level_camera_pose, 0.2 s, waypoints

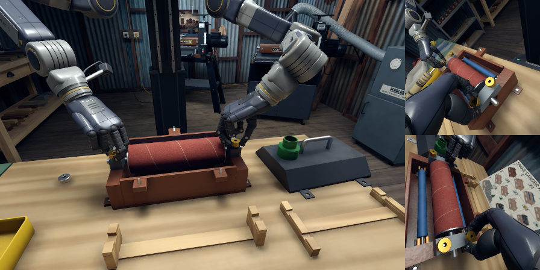R -210 280 419, -1 100 0, 86 1 -52, 18, tips 15 31 124, 24 64 125, 5 63 125, -10 43 56, -22 42 51. L 87 278 474, 0 100 0, 99 0 -16, 18, tips 15 -31 124, 24 -63 125, 6 -64 125, -11 -43 56, -22 -42 51. Base. Camera 397, 0 48 88, 100 0 0
R447570355499600500586501448018t500500500i500500500m500500500r500500500l500500500 L522570368500600500599500484018t500500500i500500500m500500500r500500500l500500500 B500500500

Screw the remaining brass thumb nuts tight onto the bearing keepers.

R448570355499600500577501437003t502514496i498491497m500494498l501499500 L522570369500600500595500470003t501488497i499507498m500507497l501502502 B501500500
